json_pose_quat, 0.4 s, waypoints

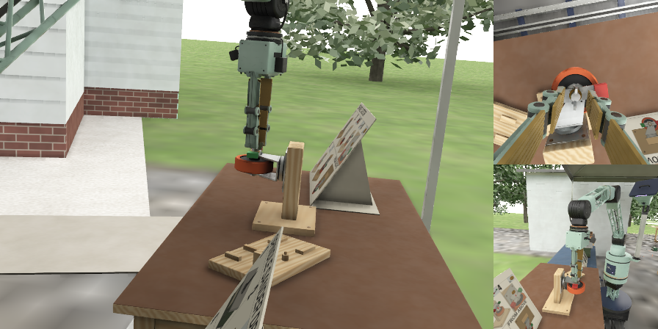R 943 269 204, 0 0 -100, 92 39 -1, 40. Base. Camera -33 -762 450, 66 72 -22, 74 -66 7
{"arm": {"position": [0.943, 0.269, 0.204], "rotation": [0.001, -0.550, -0.835, 0.003], "gripper": 0.040}, "base": [0.000, 0.000, 0.000]}

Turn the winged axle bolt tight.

{"arm": {"position": [0.941, 0.271, 0.230], "rotation": [0.001, -0.549, -0.836, 0.003], "gripper": 0.080}}
